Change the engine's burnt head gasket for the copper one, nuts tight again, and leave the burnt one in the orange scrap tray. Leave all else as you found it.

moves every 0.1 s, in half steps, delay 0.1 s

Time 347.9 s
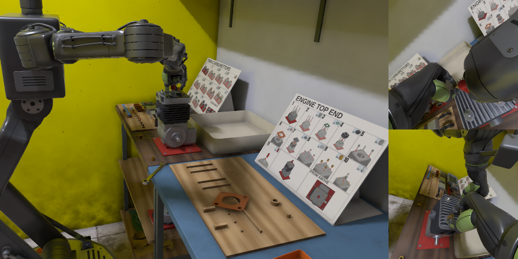C521 R479582559493598518493482598001t515535624i516558625m507545563r490542556l478542551e472528454 L490584582509600497406507466000t514463624i516440625m506455562r490457556l478458551e416551635

hold
L501496496502500501500t505488496i501508497
hold
Rt501509497i502490496r500501500 Lt505491497i501507498
Rt500504499i501496499 L501496498500502500500t502496499i500503499
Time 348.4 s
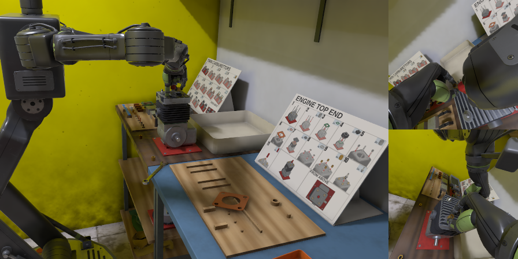C521 R479582559493598517492482598002t515535624i516558625m507545563r490542556l478542551e472528454 L490584582508600497407507465000t514463624i516440624m506455562r490457556l478458551e416551635

R498498499500504500500t500499500i500501500r500499500 L501496498500506500500t500501500i500499500
R496498499500518500500t500497500i499503500r500499500 L501496498500518500500t500502500i500498500
R496498499500534500500t500497500i499503500 L501496498502532501500i500498500
R496498499498542499500 L498498499503540499500
R496498501496544501500t500499500e495460507 L499498502501544498500i500501500
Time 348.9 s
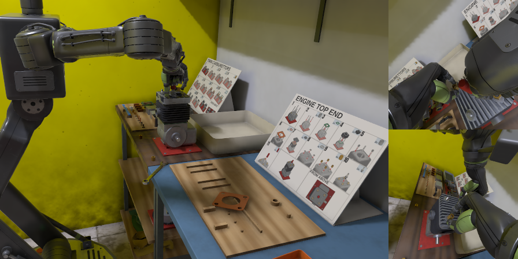C521 R479582559497598518514483598007t515531624i515561626m507545563r490542556l478542551e471520453 L490584581508600496401507486005t513466624i516438625m506455562r490457556l478458551e413551638

R494498500495544502500i500501500 L499498502498546499500i500502500
R496498501495546502500i500502500m500500501r500500501l500500501 L499498502500546500500
R497498501495550502500m500500502r500499502 L499500502500548500500e486488514
R499498502494564504500l500499502 L498498499499562502500t501499500
R499496502493578506500m500500502r500498503l501498503e512494560 L499496502500576500500
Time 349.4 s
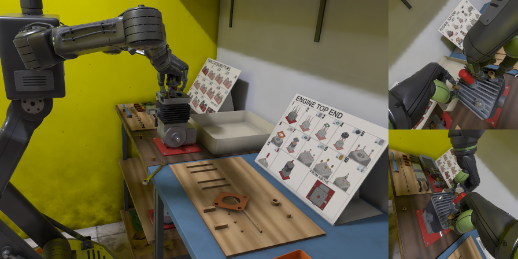C521 R479582558501599513558489581008t515531624i515563626m507545564r490541558l478541552e472518458 L490584581504600493406506534004t514466624i516439625m506455562r490457556l478458551e408549643

R497496503494584504500m500497505r500499506l501497504 L499496502500582500500
R497498503497584503500m500499507 L500498500500584500500t500498499
R496498501497586501500m500500506l501499503e505486591 L501498498500586500500t499498499
R496500499497592501500m499501504r500500502 L499498497500592500500t499500500
R496498499499598502500r500500502l501500502e494500609 L497496497500598500500i500502499
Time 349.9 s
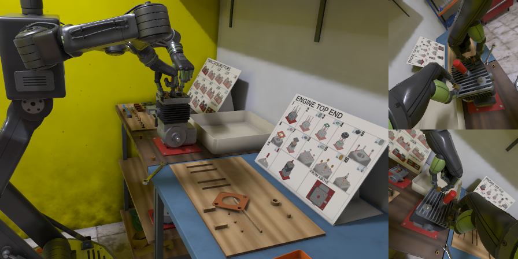C521 R479582559506600507599493513008t515531624i515564626m507543572r490540564l479538557e474516481 L491584582497600492460506591003t514465623i515438625m506455562r490457556l478458551e416550635

R496498499500592500500m500500502 L497498497500592500500
R496498499498578499500m500500502l500500501 L499498497501578498500i500503499e561466420
R494500500497548501500l500501501 L498498499501548498500
hold
hold
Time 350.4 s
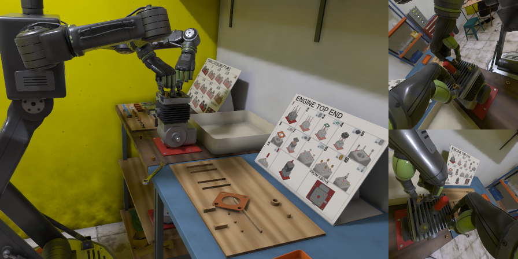C521 R479582559508600502590494458008t515531624i515564626m506543574r490540566l479539559e472518498 L491584582494600494515507599004t514466624i515439625m506455562r490457556l478458551e428545620

R498498499500500500500 Li500503500
R498498499
hold
R498498499500496500500 Li501504499
R498498499500486500500 L496498499500496500500i501505499
R499498497500474500500 L496498499500490500500
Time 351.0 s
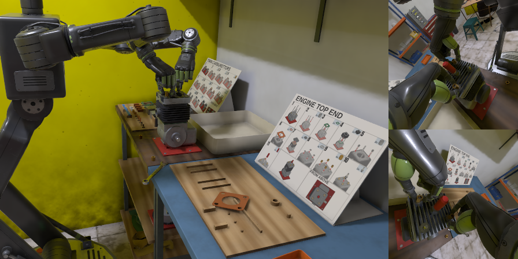C521 R479582559508600502591494460008t515531624i515564626m506543574r490540566l479539559e472518497 L491584582494600494515506599004t514466624i515438625m506455562r490457556l478458551e428545620

R499498497500452500500e506486455 L496498501500480500500
R499498497500428500500 L496498501500470500500i500505498
R499496497500418500500 L496500501500466500500
R499498497502418501500e505504410 L496500501500466500500
R499498497503426499500 L497498501500470500500
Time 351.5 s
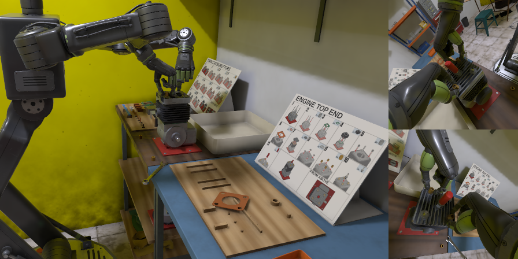C521 R479582559505600506598494517008t515531624i515564626m506543574r490540566l479539559e474516478 L490584582495600493491506599004t513466624i516440625m506455562r490457556l478458551e422548629

R500498500503440499500 L497498501500474500500
R500498500500464500500 L497498501498484499500
R498498499
Li500503499
hold
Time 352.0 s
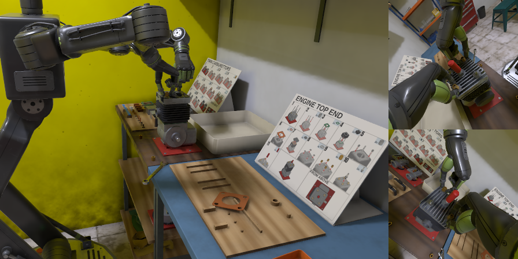C521 R479582559503600508585493552008t515531624i515564626m506543574r490540566l479539559e474517469 L490584582496600492476507597004t513466624i516440624m506455562r490457556l478458551e419549632

Rt500502501i500495500 Lt502497500i500499500m500501508r500502507l501502506
Rt500504501i500494500 Lt502496501i500497501m500501512r500503511l501503509
Rt500504500i501494500 Lt501500501r500502509
Rt500506500i501493500 L498498499500498500500t501497499i500503500m500500504
R498498499500498500500t500504499i501496499 Lt501492496i501509497m500500498r500500498l500499498
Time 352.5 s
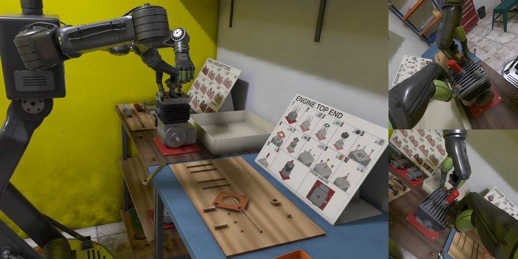C521 R479582559503600509585493551002t515534625i516559627m506543574r490540566l479539559e474517469 L490584582496600492475507597003t515464625i516438625m506457574r490460566l479461559e419549632

R498498499500488500500t501508498i501491497m500500498r500501499l500500499 L497498497500484500500t502487495i502514496l501500497
R498498499501476498500t501513495i502487494m500500497r500500497l500500497e497500480 L496498499500466500500t501488496m500500497r500500497l501500497e478496526
R496498499503464497500t501514495i502486495m500500497 L496496501501444498500m500500497r500500497l501499498
R496498499506452496500t501514495m500500497r500500497l501501497 L496498501501426498500m500500497r500500497l501500498
R498498499506446496500m500500497r500500497l501501498 L494498500500418500500m500500497r500500497l500500498
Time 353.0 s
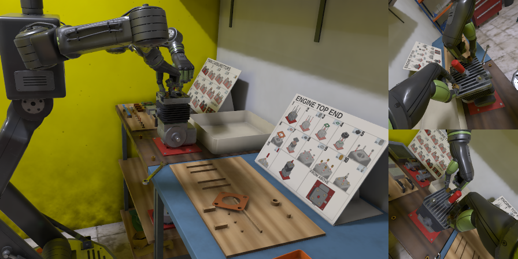C521 R479582559502599511568490572001t515535624i516558626m506543571r490540562l479540556e473518461 L490584582500600492440506579000t515463624i516440625m507456569r490460561l479460555e411548640

R499498497505446498500m500500497l501501498e492498465 L494498498500418500500m500500497r500500497l500500498e475502523
R499498497505446498500m500500497r500500497l500500498 L497498497498418499500e489532502
R498498499506448496500e490478488 L497498497498422499500t503488496m500500497r500499497l500499498e501550485
R498498499507454498500t501512496i502485494m500500497r500501497l500500498 L498498499498428499500e513546477
R500498500505458498500e502516490 L498498499500432500500
